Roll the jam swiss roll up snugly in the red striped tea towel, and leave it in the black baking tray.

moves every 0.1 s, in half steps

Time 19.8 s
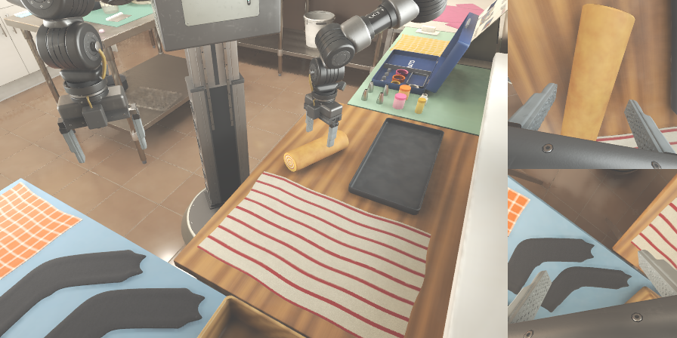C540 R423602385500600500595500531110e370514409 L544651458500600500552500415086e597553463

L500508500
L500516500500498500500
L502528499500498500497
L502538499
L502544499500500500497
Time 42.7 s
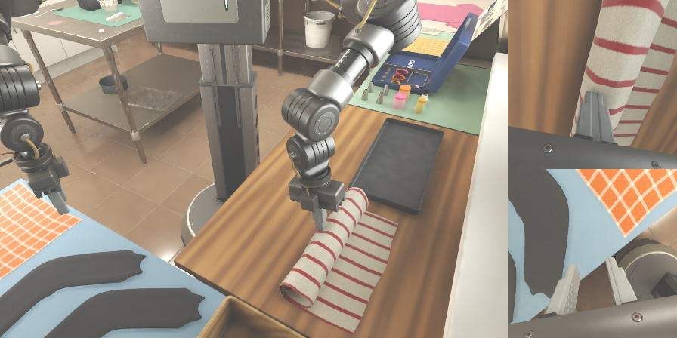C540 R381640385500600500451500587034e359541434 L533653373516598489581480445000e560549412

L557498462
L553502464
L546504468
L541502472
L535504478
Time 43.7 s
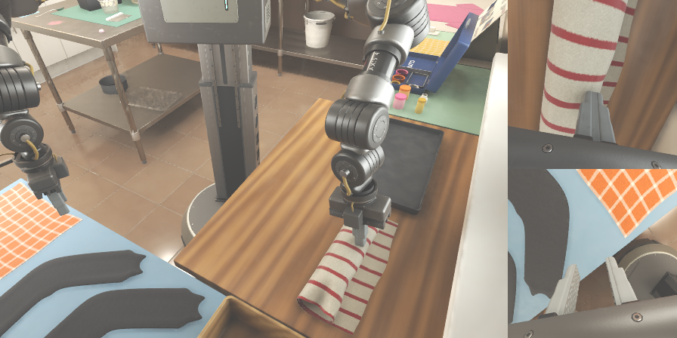C540 R381640385500600500451500587034e359541434 L551651362516598489581480445000e564549414

L452474533
L435486544
L440500541
L457506529
L478508516
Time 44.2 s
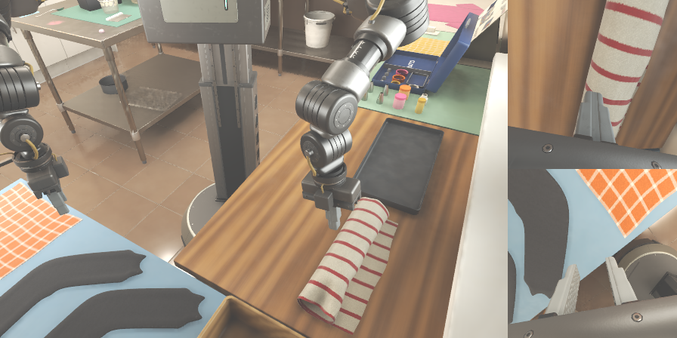C540 R381640385500600500451500587034e359541434 L537648371517598488581480445000e563548413

L494502506500500500500
hold
hold
L497516503499500496500
L492534507496502493500
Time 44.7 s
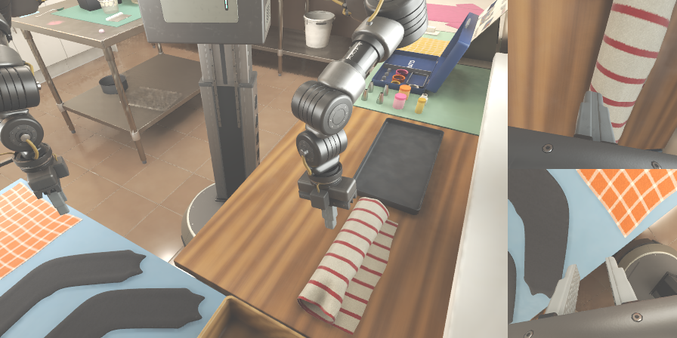C540 R381640385500600500451500587034e359541434 L536650372518598488581479445000e562549413

L490554509496502493500
L492564507496502495500
L500562500
L507554496
L514534491
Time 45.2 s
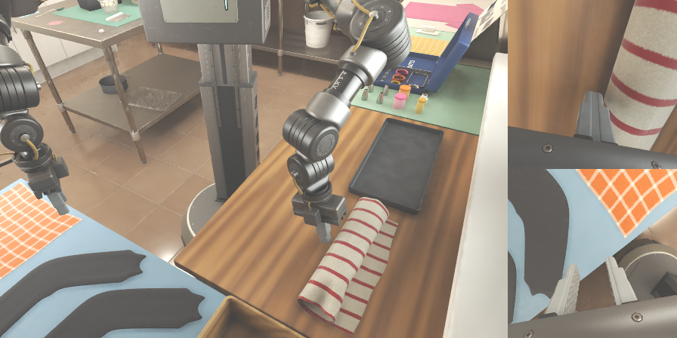C540 R381640385500600500451500587034e359541434 L535664372521597485579474445000e557559412

L516514491
L516496491
L515484489
L517474486
L520470485
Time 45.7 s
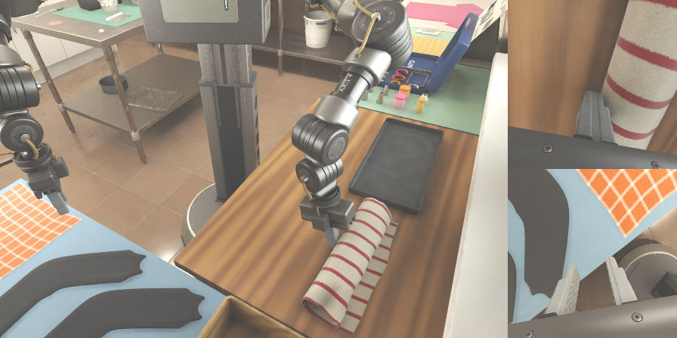C540 R381640385500600500451500587034e359541434 L540664369521597485579474445000e559559413

L529466480
L536464476e513470502
L545468471
L551472464
L557480462
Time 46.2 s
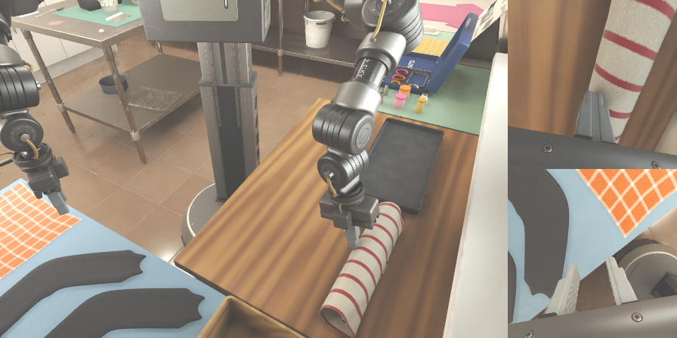C540 R381640385500600500451500587034e359540434 L550655362521597485579474445000e563553413

L560486459
L560492459
L560498459
L557504461
L551506464
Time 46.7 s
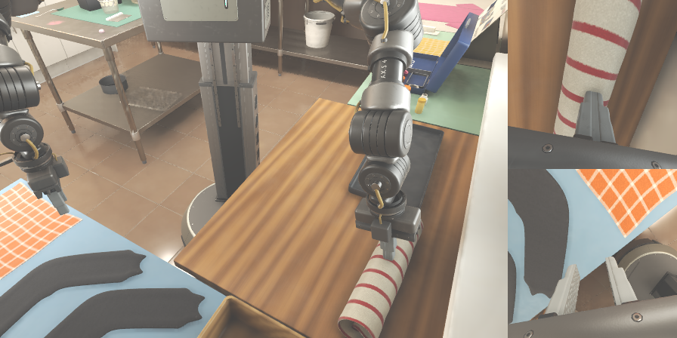C540 R381640385500600500451500587034e359540434 L565652351521597485579474445000e561554413

L543508471
L534510476
L526506483
L517500488
L506486494
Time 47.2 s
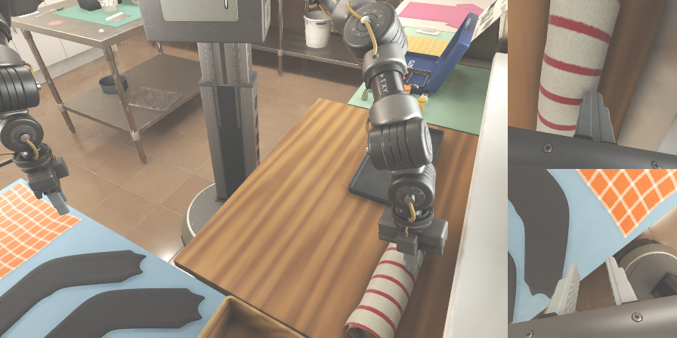C540 R381640385500600500451500587034e359540434 L574653346521597485579474445000e554560412

L500474500
L489470510
L476478518500500500540
L471486520500500500540
L469492521500500500540
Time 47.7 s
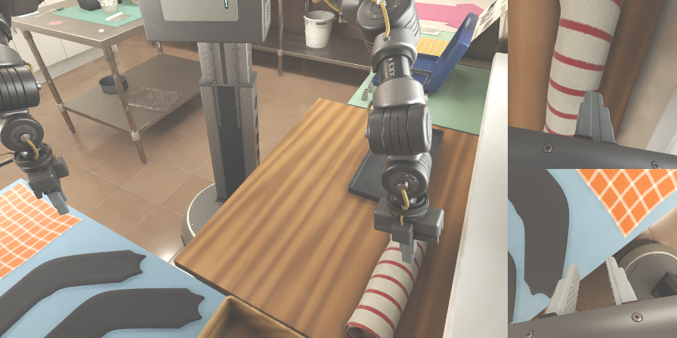C540 R381640385500600500451500587034e359540434 L570648348521597485579474445000e561553413

L475496519500500500540
L481498513500500500540
L490500508500500500540
L495500504500500500540
L501500502500500500537
